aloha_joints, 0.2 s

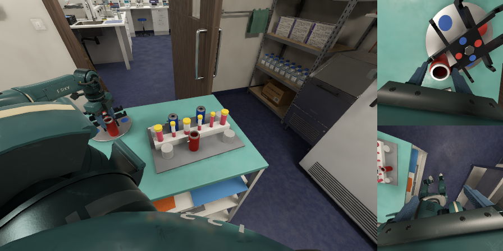R joints 162 34 -115 90 -32 110 -126, 310 -168 555, 0 0 -100, 0 -100 0, 110. L joints 108 111 -115 83 -95 81 -87, 223 675 101, 1 1 -100, 88 48 1, 59. Torso joints 475. Base. Head 42 43. Camera 91 56 549, 54 49 -68, 67 -74 0
[1.886, 1.933, -1.999, 1.448, -1.667, 1.419, -1.522, 0.54, 2.833, 0.585, -2.004, 1.577, -0.556, 1.923, -2.198, 1.00, 0.475, 0.000, 0.000, 0.000, 0.734, 0.750]

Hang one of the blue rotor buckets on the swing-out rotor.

[1.875, 1.935, -1.939, 1.466, -1.671, 1.470, -1.512, 0.54, 2.833, 0.586, -2.005, 1.577, -0.556, 1.923, -2.198, 1.00, 0.475, 0.000, 0.000, 0.000, 0.732, 0.750]
